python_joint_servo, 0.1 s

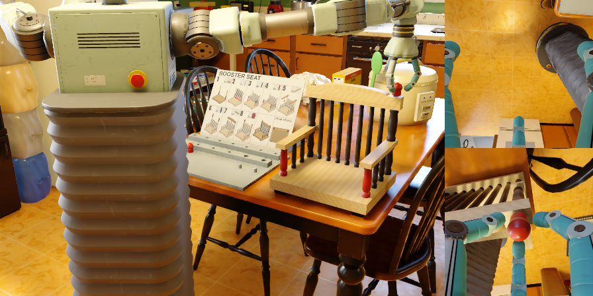R joints 40 99 -45 54 -117 110 -93, 221 -792 346, 0 0 -100, -97 -26 0, 39, tips 0 -28 146, 24 14 147, -24 13 147. L joints 114 43 -97 91 -114 122 -84, 511 253 464, 0 0 -100, 0 -100 0, 142, tips 0 82 147, 71 -41 147, -71 -41 147. Torso joints 469. Base. Camera -1219 -295 712, 93 2 -36, 2 -100 -2
right.servo_j([0.692, 1.733, -0.778, 0.939, -2.048, 1.921, -1.622])
right.gripper.move(0.039)
right.move_thumb(0.000, -0.028, 0.146)
right.move_index(0.024, 0.014, 0.147)
right.move_middle(-0.024, 0.013, 0.147)
left.servo_j([1.995, 0.742, -1.699, 1.588, -1.996, 2.138, -1.461])
left.gripper.move(0.142)
left.move_thumb(0.000, 0.082, 0.147)
left.move_index(0.071, -0.041, 0.147)
left.move_middle(-0.071, -0.041, 0.147)
torso.move(0.469)
base.move(0.000, 0.000, 0.000)

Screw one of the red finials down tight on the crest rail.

right.servo_j([0.609, 1.744, -0.738, 0.930, -1.990, 1.892, -2.282])
right.gripper.move(0.038)
right.move_thumb(0.000, -0.026, 0.146)
right.move_index(0.023, 0.013, 0.146)
right.move_middle(-0.022, 0.012, 0.147)
